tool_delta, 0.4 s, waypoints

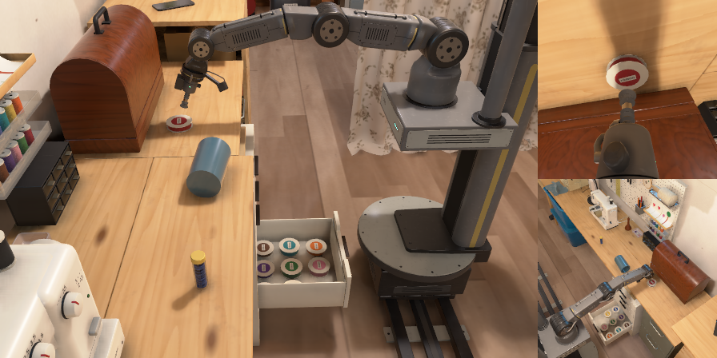R -259 653 1240, -35 94 -2, 7 0 -100, 40. Base. Camera 1470, -1 60 80, 100 1 0

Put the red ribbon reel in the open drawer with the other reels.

R511501541 B500500500
